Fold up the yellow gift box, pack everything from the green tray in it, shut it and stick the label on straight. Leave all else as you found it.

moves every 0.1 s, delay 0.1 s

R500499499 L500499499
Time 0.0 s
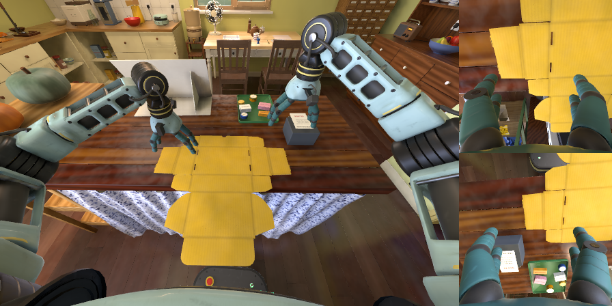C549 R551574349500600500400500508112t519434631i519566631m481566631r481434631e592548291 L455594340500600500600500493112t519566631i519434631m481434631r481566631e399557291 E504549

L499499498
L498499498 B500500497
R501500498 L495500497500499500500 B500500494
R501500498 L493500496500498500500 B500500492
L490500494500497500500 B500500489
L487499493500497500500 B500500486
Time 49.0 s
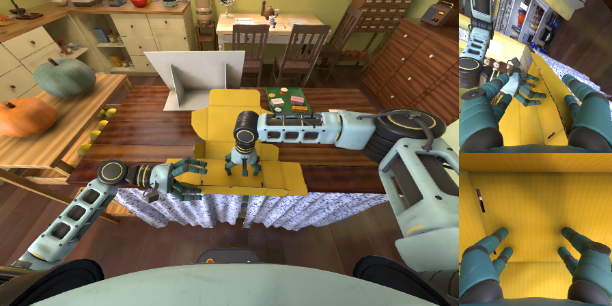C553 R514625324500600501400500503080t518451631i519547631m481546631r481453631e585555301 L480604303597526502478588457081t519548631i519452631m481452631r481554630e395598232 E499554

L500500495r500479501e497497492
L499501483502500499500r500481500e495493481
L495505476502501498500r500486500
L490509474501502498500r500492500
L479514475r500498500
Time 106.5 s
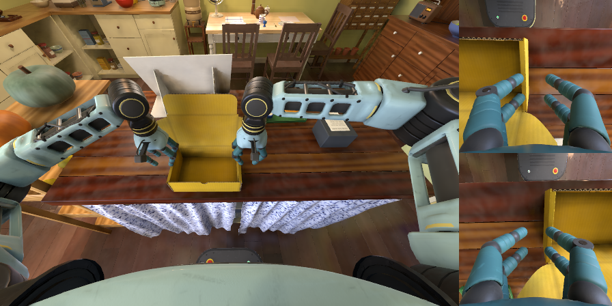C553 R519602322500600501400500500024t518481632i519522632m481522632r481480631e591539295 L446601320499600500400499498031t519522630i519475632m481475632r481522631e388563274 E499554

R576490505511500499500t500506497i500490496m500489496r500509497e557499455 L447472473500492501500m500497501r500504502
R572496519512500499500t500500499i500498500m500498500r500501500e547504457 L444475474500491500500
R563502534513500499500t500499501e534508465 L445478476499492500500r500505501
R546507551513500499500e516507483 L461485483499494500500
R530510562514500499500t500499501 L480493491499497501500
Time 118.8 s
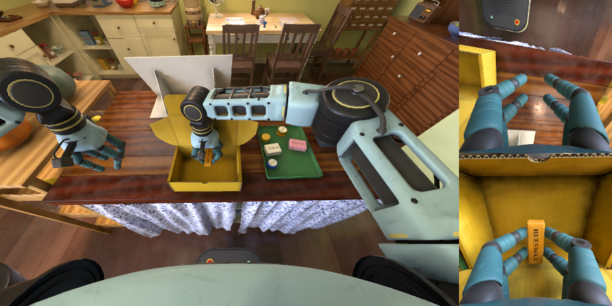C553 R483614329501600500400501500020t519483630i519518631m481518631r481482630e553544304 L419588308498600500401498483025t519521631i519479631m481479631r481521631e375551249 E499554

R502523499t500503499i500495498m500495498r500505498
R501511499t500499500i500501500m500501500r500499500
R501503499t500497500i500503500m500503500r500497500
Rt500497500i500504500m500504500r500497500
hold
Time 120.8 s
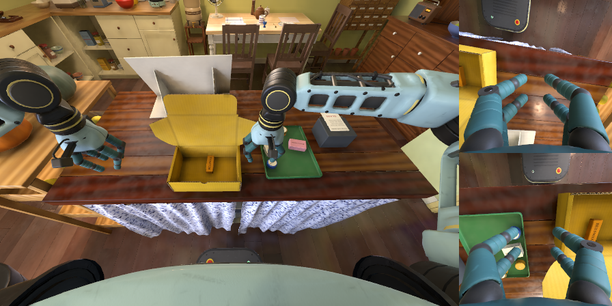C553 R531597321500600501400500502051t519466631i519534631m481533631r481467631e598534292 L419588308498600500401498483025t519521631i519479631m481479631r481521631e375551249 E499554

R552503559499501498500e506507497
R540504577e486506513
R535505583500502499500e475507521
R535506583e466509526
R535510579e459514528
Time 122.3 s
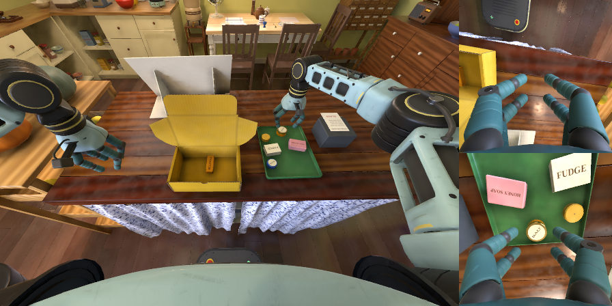C553 R562611372501600500400501504051t519466631i519534631m481533631r481467631e585547300 L419588308498600500401498483025t519521631i519479631m481479631r481521631e375551249 E499554

hold
R501500499
hold
hold
hold
R501512498
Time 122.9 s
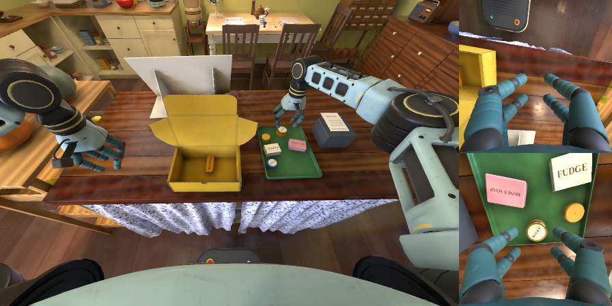C553 R562611373501600500400501504051t519466631i519534631m481533631r481467631e585547300 L419588308498600500401498483025t519521631i519479631m481479631r481521631e375551249 E499554

R501524498
R501534498
R500533499
R500523499
R500511499
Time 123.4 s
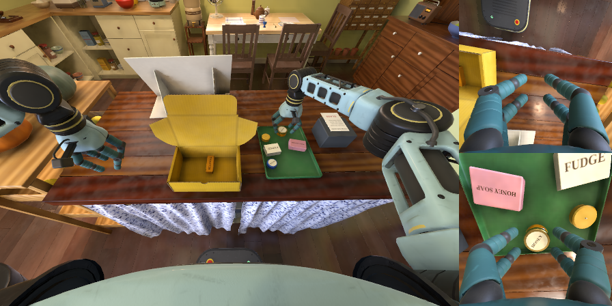C553 R562621372501600499400501504051t519466631i519534631m481533631r481467631e583552300 L419588308498600500401498483025t519521631i519479631m481479631r481521631e375551249 E499554

hold
Rt500505500i500495500m500495500r500505500
hold
Ri500495500
Rt500505500i500495500m500496500r500504500
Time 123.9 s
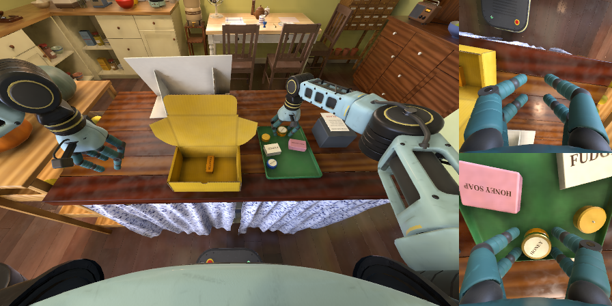C553 R562624373501600500400501504045t519469631i519531631m481531631r481469631e583553300 L419588308498600500401498483025t519521631i519479631m481479631r481521631e375550249 E499554

Ri500495500m500496500r500504500
Rt500504500i500495500m500496500r500504500
Rt500504500i500495500m500496500r500504500
Rt500504500i500495500m500496500r500504500
Rt500504500i500495500m500496500r500504500
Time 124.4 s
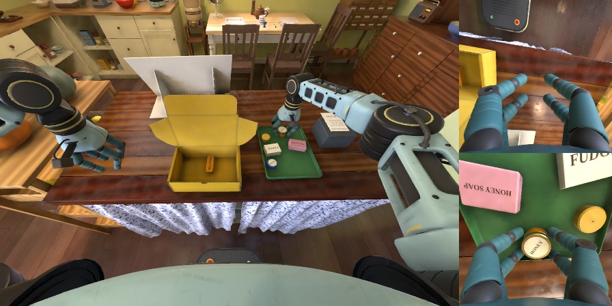C553 R562624373501600500400501504033t519475631i519525631m481525631r481475631e583553300 L419588308498600500401498483025t519521631i519479631m481479631r481521631e375551249 E499554

Rt500504500i500495500m500496500r500504500
Rt500504500i500499500m500496500r500504500
Rt500502499i500495498m500496499r500504499
Rt500506498i500488496m500489497r500511497
Rt500511496i500480492m500482493r500518493
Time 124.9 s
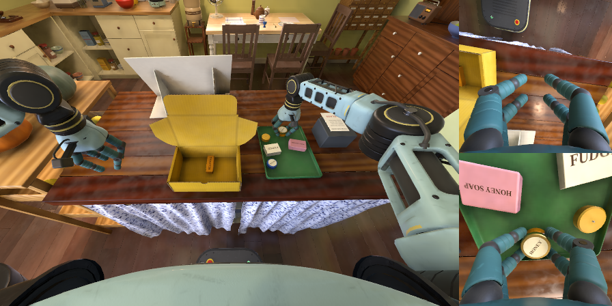C553 R562624373501600500400501504026t519479631i519521631m481522631r481478631e583553300 L419588308498600500401498483025t519521631i519479631m481479631r481521631e375551249 E499554

Rt500512496i500480493m500481493r500519493
Rt500507498i500488496m500489496r500512496
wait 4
R501498498
hold
hold
hold
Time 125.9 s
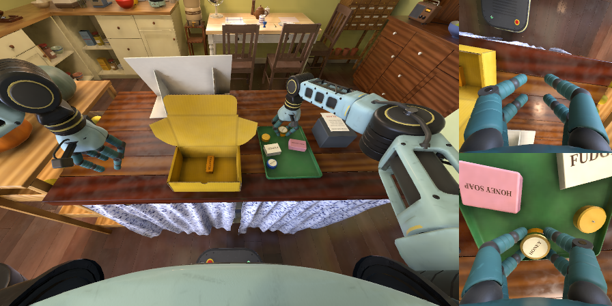C553 R562624372501600500400501504023t519480630i519519630m481520630r481479630e583553300 L419588308498600500401498483025t519521631i519479631m481479631r481521631e375551249 E499554

R501488498
R500476498
R500458497
R498446494t500507498i500487496m500488496r500513496e507472496
R492445480t500509497i500485495m500486495r500515495
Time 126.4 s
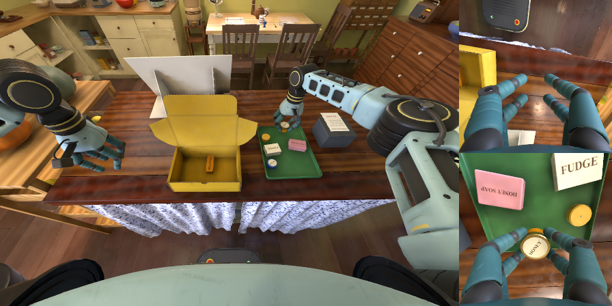C553 R562614372501600500400501504023t519480630i519519630m481520630r481479630e585550300 L419588308498600500401498483025t519521631i519479631m481479631r481521631e375550248 E499554

R485453462t500510497i500483494m500484495r500517494
R477469443i500482493m500483494r500518493
R473483429499499500500
R471492422e533490476
R470495419e527491478
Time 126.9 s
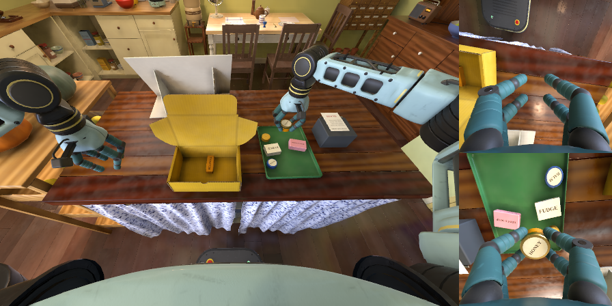C553 R553599352502600501400502504022t519481630i519519630m481520630r481479630e598539292 L419588308498600500401498483025t519521631i519479631m481479631r481521631e375550249 E499554

R469496418498499501500e520493482
R466497421e511495489
R454499434498499501500e491493505
R439501451498499500500
R426503469
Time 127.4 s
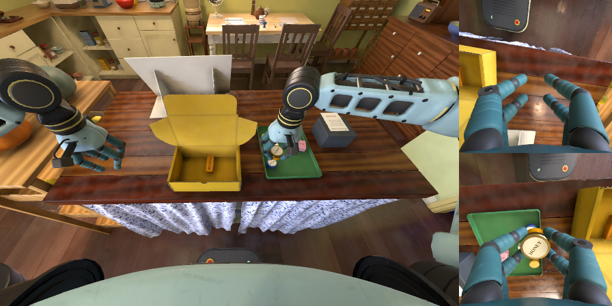C553 R537597321501600502400501503022t519481630i519519630m481520630r481480630e605535286 L418588309498600500401498483025t519521631i519479631m481479631r481521631e375551249 E499554

R418504482498499501500
R415505488499499501500e427497533
R414504490e422498526
R414504490500499501500e420501518
R419504491e424505510
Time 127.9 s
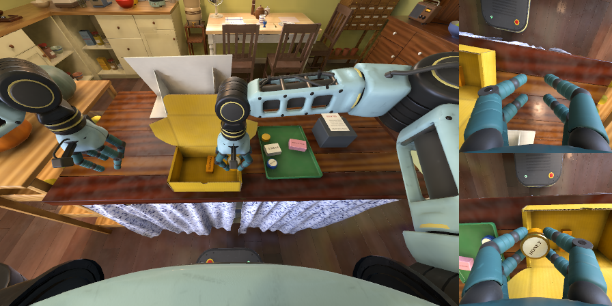C553 R501599314503600500400503502022t519481630i519519630m481520630r481480630e578533300 L419588308498600500401498483025t519521631i519479631m481479631r481521631e375551249 E499554

R443503492500499502500
hold
hold
hold
R501500499
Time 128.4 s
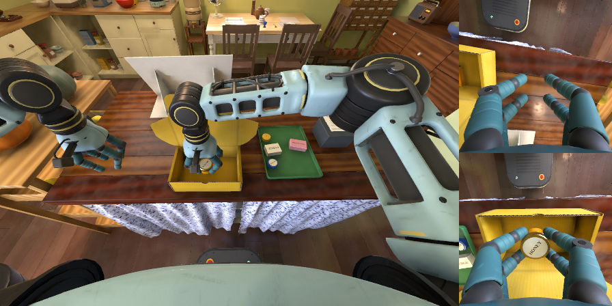C553 R483600312502600500400502501022t519481630i519519630m481520630r481480630e558534303 L419588308498600500401498483025t519521631i519479631m481479631r481521631e376551249 E499554

R499502499
R499516499
R500531498
R502545498
R503551499
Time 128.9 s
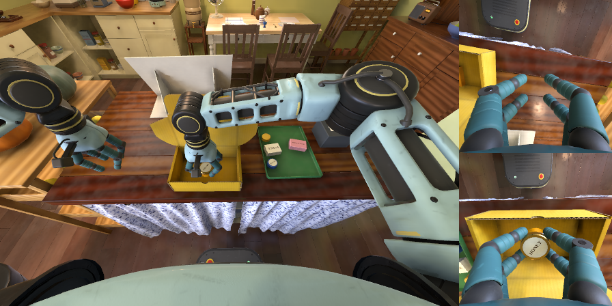C553 R483607312501600500400501500022t519481630i519519630m481520630r481480630e557537303 L419588308498600500401498483025t519521631i519479631m481479631r481521631e376551249 E499554

R502546499t499510497i501483494m501484494r501518494
R502537499t499508498i501487496m501487496r501514496e494516501
R501522499t500503499i500495499m500496499r500505499
R501511498t500499500i500501500m500501500r500499500
Rt500497500i500503500m500503500r500497500
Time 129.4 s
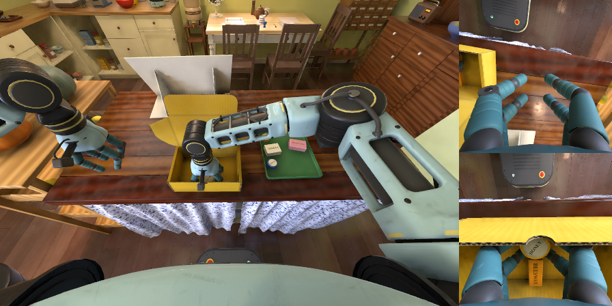C553 R483624312501600499400501500023t519480630i519520631m481521631r481479631e555546304 L419588308498600500401498483025t519521631i519479631m481479631r481521631e375551249 E499554

Rt500497500i500503500m500503500r500497500
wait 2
Rt500499500
R501497499
R501486499t500499500i500502500m500501500
R501471499t500499500r500499500
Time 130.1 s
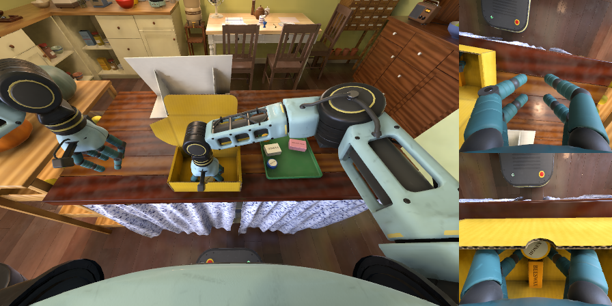C553 R483625312501600500400501500030t519477630i519523631m481524631r481476631e555546304 L419588308498600500401498483025t519521631i519479631m481479631r481521631e375551249 E499554

R501452500
R504441500500498500500t500494500i500506500m500506500r500494500
R519444501500493500500t500490500i500510500m500510500r500490500e523472496
R538455502500486500500i500510500m500510500
R560472504499479499500t500494500
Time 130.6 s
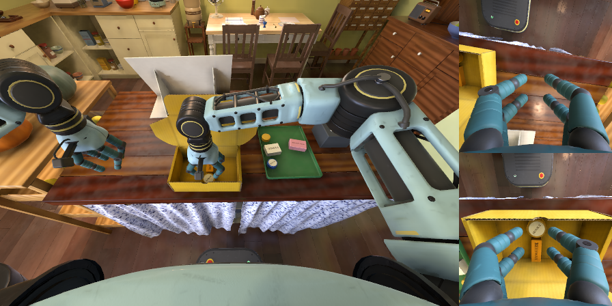C553 R485605313501600500400501498041t519471631i519528631m481528631r481471631e560537303 L419588308498600500401498483025t519521631i519479631m481479631r481521631e376551249 E499554

R576486505499473499500
R585494506499470499500r500498500e575502480
R587497506499469499500e575504472
R586497508499468499500e570505465
R584499513499468499500e562510462
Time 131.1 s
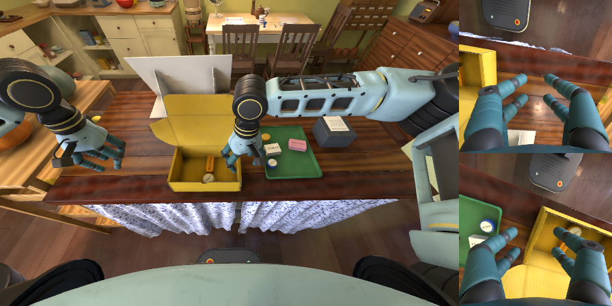C553 R515598315500600501408500460053t519465630i519535631m481535631r481465631e589534296 L419588308498600500401498483025t519521631i519479631m481479631r481521631e375551249 E499554

R579500527499468499500e549511465
R574503540499468498500e534512473
R568504551500468498500e518508484
R565506557500468498500
R563506560501468499500
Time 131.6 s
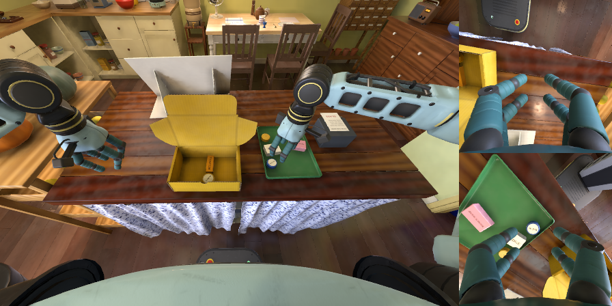C553 R546598326500600500434499425054t519465630i519535631m481535631r481465631e610539283 L419588309498600500401498483025t519521631i519479631m481479631r481521631e375551249 E499554

R561510558501470499500
R551526547501475499500
R537539533501482499500
R521534518501490499500
R510519507
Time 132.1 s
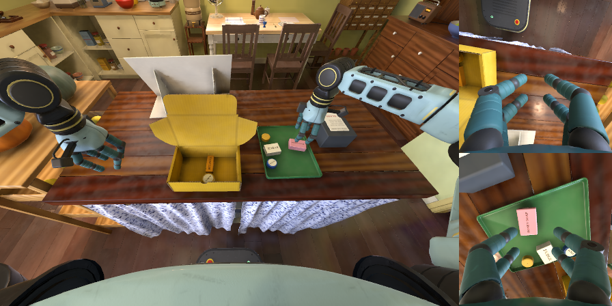C553 R572606351500600498475498403054t519465630i519535631m481535631r481465631e609544284 L419587308498600500401498483025t519521631i519479631m481479631r481521631e375551249 E499554

R503506501502498499500
hold
hold
R501512500
R502525500e496505504
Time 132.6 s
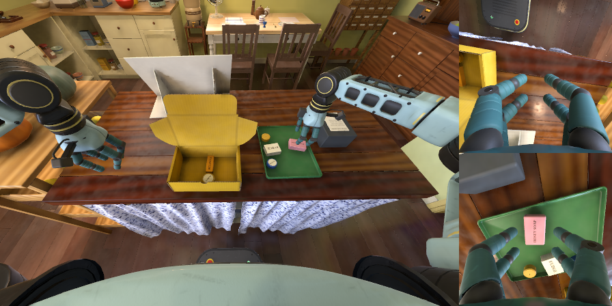C553 R575611353501600500479500402054t519465630i519535631m481535631r481465631e608546285 L419588308498600500401498483025t519521631i519479631m481479631r481521631e375551249 E499554

R503534500
R503534500
R503524499
hold
hold
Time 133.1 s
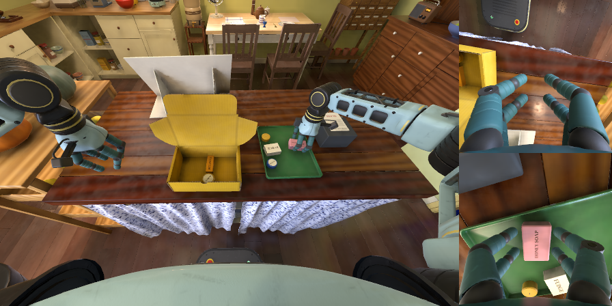C553 R576623353501600500479500402054t519465630i519535631m481535631r481465631e607549286 L419587308498600500401498483025t519521631i519479631m481479631r481521631e375551249 E499554

Rt499505500i500495500m500495500r500505500
hold
Ri500495500
Rt500505500i500495500m500495500r500505500
Ri500495500r500505500
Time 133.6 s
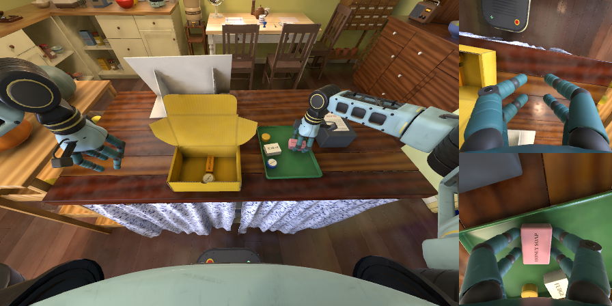C553 R576624353501600500479500402045t518470631i519531631m481531631r481469631e607550286 L419587308498600500401498483025t519521631i519479631m481479631r481521631e375551249 E499554

Rt500504500i500495500m500495500
Rt500501500m500497500
Rt500506499i500489498m500489498r500511498
Rt500512497i500481495m500482495r500518495
Rt500513496i500479493m500480494r500520494
Ri500480494
Rt500512497
R500499499
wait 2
R500487499
R499474499
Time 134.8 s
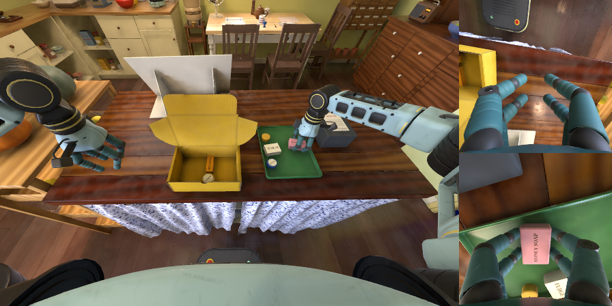C553 R576624353501600500479500402039t518473630i519528631m481528631r481472631e607550286 L419587308498600500401498483025t519521631i519479631m481479631r481521631e375551249 E499554

R498455498
R495443494500499500500
R482445481
R466455466499497500500e505481493
R451472451499496500500e505486493
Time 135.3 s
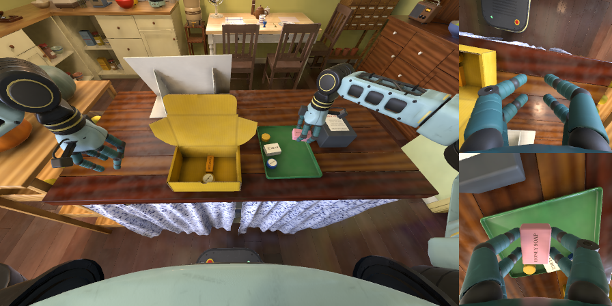C553 R573606351501600501479501402039t518473630i519528631m481528631r481472631e609544283 L419587308498600500401498483025t519521631i519479631m481479631r481521631e375551249 E499554

R442484441499496500500e502489496
R438492436499496500500e498494501
R435494437499496500500e490493509
R430497446498496501500e475493522
R423499459498495501500e460492533
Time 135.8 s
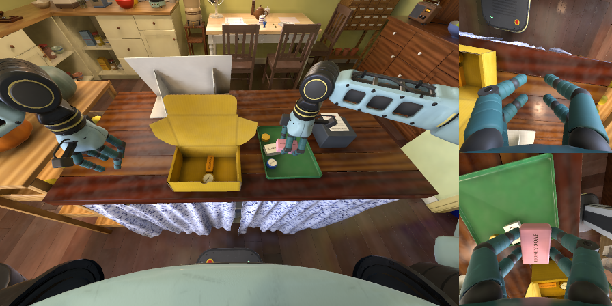C553 R549598328502600501485502401039t518473630i519528631m481528631r481472631e610539282 L419588308498600500401498483025t519521631i519479631m481479631r481521631e375551249 E499554

R416501476498495501500e443493541
R412502490499495501500e431495541
R410503499499496501500e422498536
R409504502500496501500e418502528
R409504503500496501500e414506519
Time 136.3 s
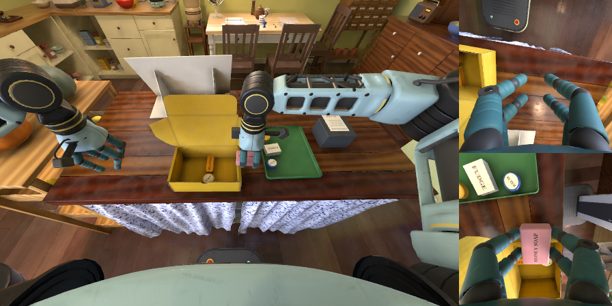C553 R513598319502600500492500400039t518473630i519528631m481528631r481472631e585536298 L419588308498600500401498483025t519521631i519479631m481479631r481521631e375551249 E499554

R409504503501495502500e413507509
R410504503501495502500e410509499
R415504503501496502500
R441502501
R470501499
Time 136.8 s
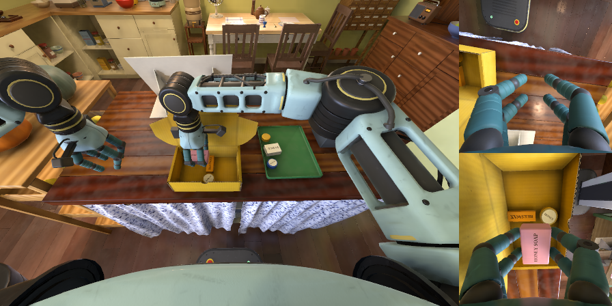C553 R474600321503600499499499400039t518473630i519528631m481528631r481472631e547539302 L419588308498600500401498483025t519521631i519479631m481479631r481521631e376551249 E499554

hold
hold
hold
hold
hold
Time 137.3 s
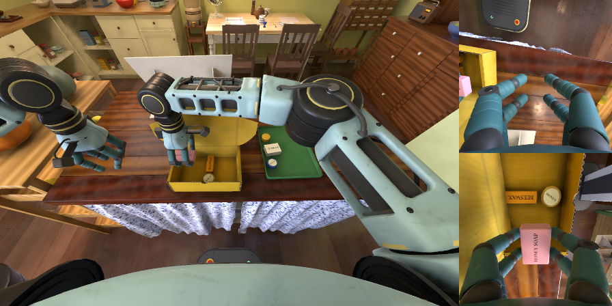C553 R466600322501600500499500400039t518473630i519528631m481528631r481472631e539540300 L419588308498600500401498483025t519521631i519479631m481479631r481521631e375551249 E499554

R500500499
hold
hold
R501499499
hold
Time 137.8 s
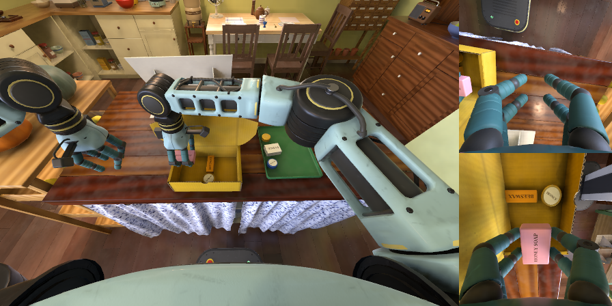C553 R466601322501600500499500400039t518473630i519528631m481528631r481472631e539541300 L419588308498600500401498483025t519521631i519479631m481479631r481521631e376551249 E499554

hold
R501515499
R502532500500499500500
R502548500
R502552499e495524499
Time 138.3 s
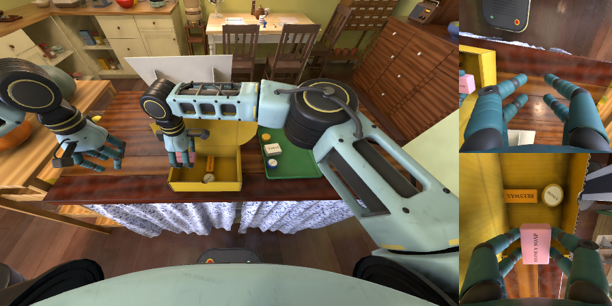C553 R466605322501600500500500400039t518473630i519528631m481528631r481472631e539543301 L419588308498600500401498483025t519521631i519479631m481479631r481521631e376551249 E499554

R501547498
R501537498t500509498i500485496m500485496r500514496
R502522499t500503500i500495499m500495499r500505499
R502511499t500499500i500501500m500501500r500499500
Rt500497500i500503500m500503500r500497500
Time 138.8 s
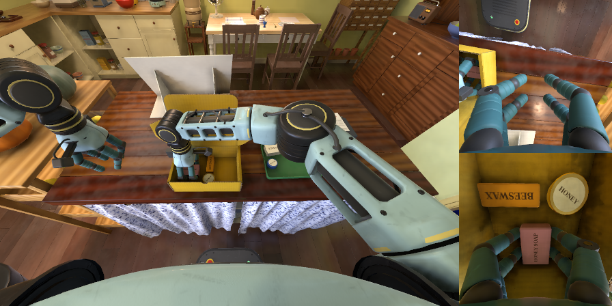C553 R466624322501600499500499400040t518472630i519528631m481528631r481472631e537552300 L419588308498600500401498483025t519521631i519479631m481479631r481521631e376551249 E499554

Rt500495500i500504500m500504500r500495500
hold
Rt500498500
Rm500502500
R501497498i500501500m500502500r500497500
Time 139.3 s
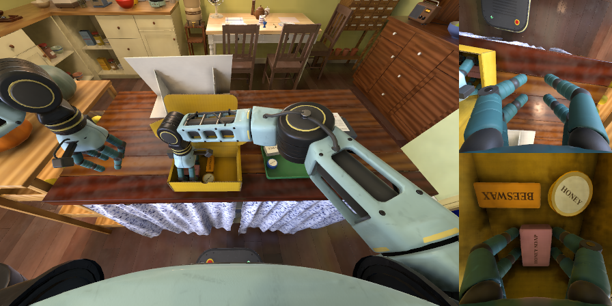C553 R466625322501600500500500400049t518467630i519533631m481532631r481468630e537553300 L419588308498600500401498483025t519521631i519479631m481479631r481521631e376551249 E499554

R501486498
R501472499i500501500
R501453499t500499500
R504441499t500497500i500503500m500502500r500498500e506470501
R520442497500499500500e521469505
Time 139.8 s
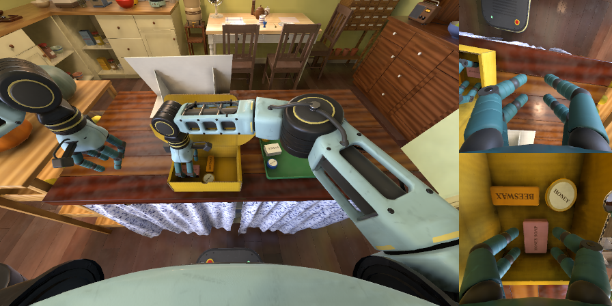C553 R466614322501600500500500400050t518467630i519533631m481534631r481466630e539549301 L419588308498600500401498483025t519521631i519479631m481479631r481521631e376551249 E499554

R541453496500498500500i500502500e542472508
R563471495500497500500e563481509
R578485495499496499500e574488505
R585494494499496499500e579493498
R587497493498496499500e579497490
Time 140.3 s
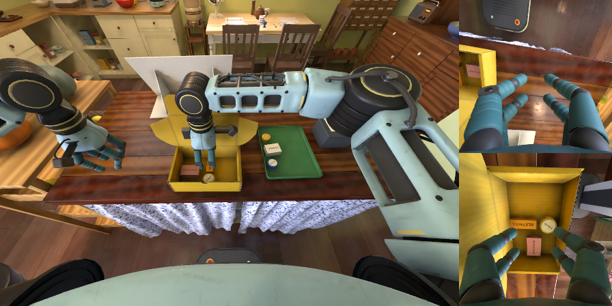C553 R488599321500600501504501400055t518465630i519535631m481535631r481465630e559538303 L419588308498600500401498483025t519521631i519479631m481479631r481521631e375551249 E499554

R587497493498496499500e580499481
R587498493498496499500e577501473
R587498496499496499500e574503465
R584499502499495499500e565504461
R573500522499495498500
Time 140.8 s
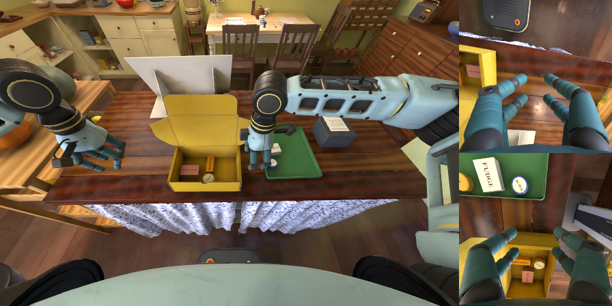C553 R525597319500600501510501401055t518465630i519535631m481535631r481464630e594537294 L419588308498600500401498483025t519521631i519479631m481479631r481521631e375551249 E499554

R560501544499495498500
R544504564499496498500
R530510572500496499500
R517529559500497499500
R509545537501498499500e483518515
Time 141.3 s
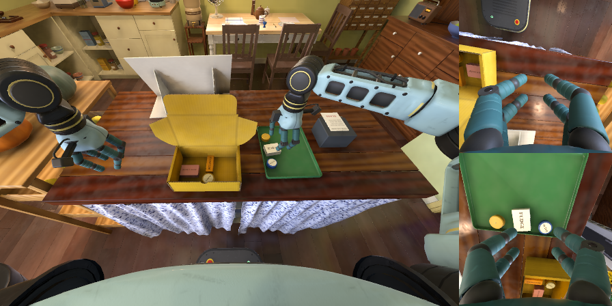C553 R547599341500600499517499401055t518464630i519535631m481535631r481464630e604540288 L419588309498600500401498483025t519521631i519479631m481479631r481521631e375551249 E499554

R504539517e489512509
R502521505e495506504
hold
hold
hold
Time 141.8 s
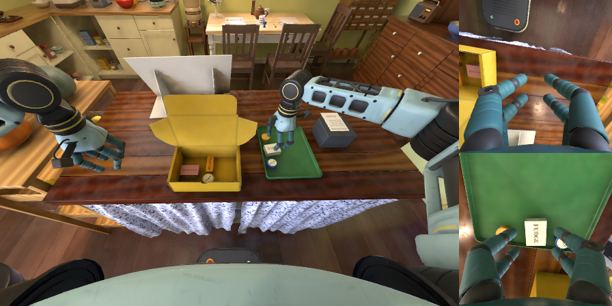C553 R548611348501600499518499402055t518464630i519535631m481535631r481464630e599545292 L419588308498600500401498483025t519521631i519479631m481479631r481521631e375551249 E499554

hold
hold
R501500499
R502500499
hold
hold
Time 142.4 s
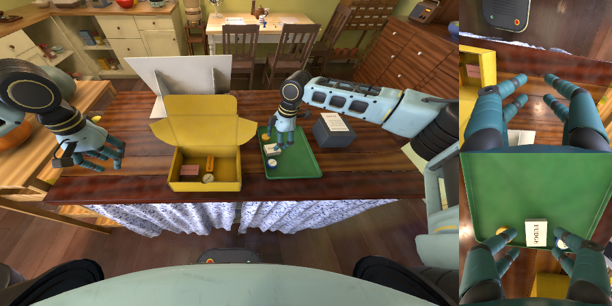C553 R548611348501600500518500402055t518464630i519535631m481535631r481464630e599545292 L419588308498600500401498483025t519521631i519479631m481479631r481521631e375551249 E499554

hold
R500512499i500501500m500501500
R501525499
R501534500
R501534500t500499501r500499501
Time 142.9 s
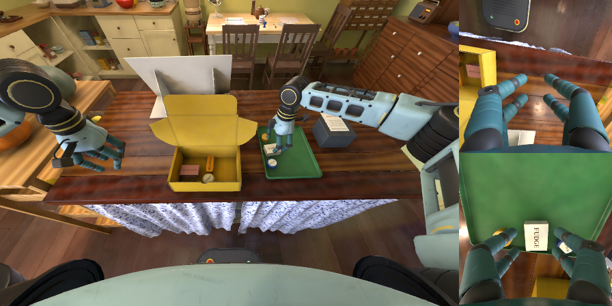C553 R549616348501600500518499402055t518464630i519536631m481536631r481464630e599547292 L419588308498600500401498483025t519521631i519479631m481479631r481521631e375551249 E499554

R501523499
hold
hold
R500500499t500505500i500495500m500495501r500505500
hold
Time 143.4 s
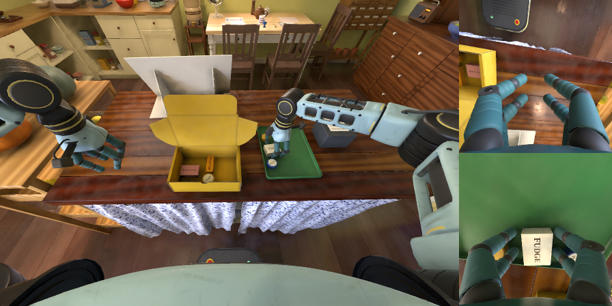C553 R549624348501600500518500402056t518463631i519536631m481536631r481463631e598551293 L419588308498600500401498483025t519521631i519479631m481479631r481521631e375551249 E499554

Rt500505499i500495500
Rt500505500i500495500m500495500r500505500
Rt500505500i500495500m500495500r500505500
Rt500505500i500495500m500494500r500505500
Rt501500500i500499500m500499500r500506500
